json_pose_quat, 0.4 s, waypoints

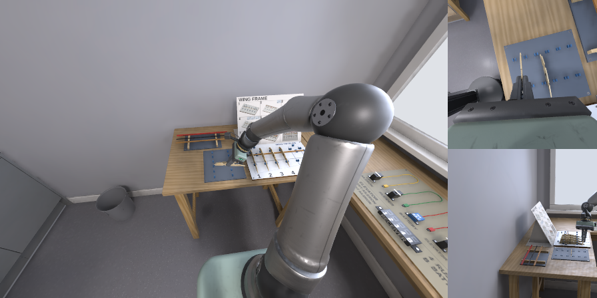R 491 56 943, 8 46 -89, 99 -16 0, 2. Base. Camera 14 140 1500, 72 -9 -69, -12 -99 0
{"arm": {"position": [0.491, 0.056, 0.943], "rotation": [0.154, -0.740, -0.629, -0.183], "gripper": 0.002}, "base": [0.000, 0.000, 0.000]}

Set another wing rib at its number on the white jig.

{"arm": {"position": [0.520, -0.065, 0.957], "rotation": [0.113, -0.859, -0.452, -0.213], "gripper": 0.000}}
